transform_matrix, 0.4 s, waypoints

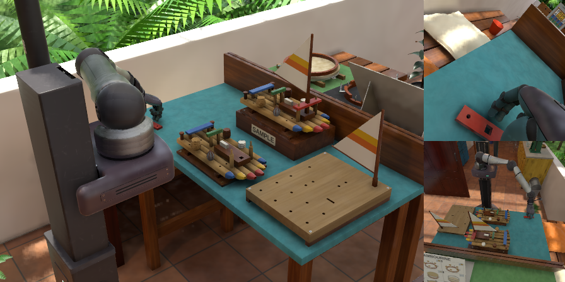R 457 597 22, 0 0 -100, 99 15 0, 39, tips 15 20 125, 23 73 126, 6 74 125, -10 40 66, -21 39 60. Base. Camera -421 -1022 986, 51 70 -50, 80 -60 -3
matrix: -0.150 0.989 -0.001 0.457 0.989 0.150 -0.001 0.597 -0.001 -0.001 -1.000 0.022; gripper: 0.039; thumb: 0.015 0.020 0.125; index: 0.023 0.073 0.126; middle: 0.006 0.074 0.125; ring: -0.010 0.040 0.066; little: -0.021 0.039 0.060
base: 0.000 0.000 0.000

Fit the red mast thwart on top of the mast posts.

matrix: -0.158 0.987 0.001 0.457 0.987 0.158 0.003 0.597 0.002 0.001 -1.000 0.011; thumb: 0.015 0.021 0.124
